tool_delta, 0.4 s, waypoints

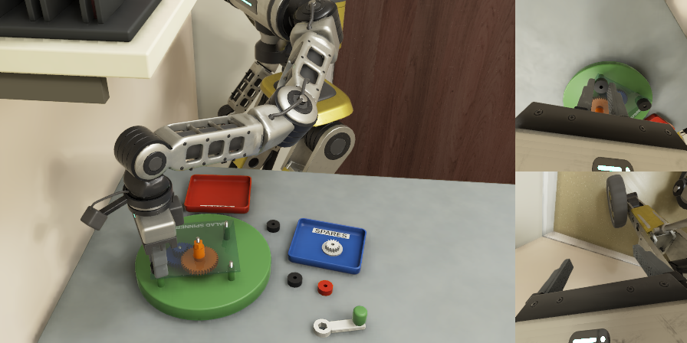R -88 1073 1535, 0 100 0, 45 0 -89, 110. L -155 613 615, 0 100 0, -38 0 93, 24. Base. Camera 1532, 0 58 82, 100 0 0

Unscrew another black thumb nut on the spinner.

R500500500 L500500500500500500514
